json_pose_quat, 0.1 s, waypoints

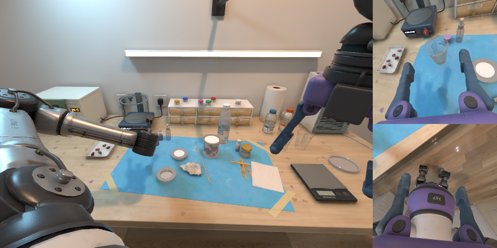R 371 67 353, 0 0 -100, 0 -100 0, 100. L 387 614 118, 43 75 -50, 87 -50 0, 100. Camera 102 66 520, 60 64 -48, 73 -69 0
{"right": {"position": [0.371, 0.067, 0.353], "rotation": [0.000, 1.000, 0.000, 0.000], "gripper": 0.100}, "left": {"position": [0.387, 0.614, 0.118], "rotation": [0.251, -0.748, -0.433, -0.435], "gripper": 0.100}}

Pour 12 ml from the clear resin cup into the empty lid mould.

{"left": {"position": [0.386, 0.615, 0.119], "rotation": [0.250, -0.748, -0.435, -0.435]}}
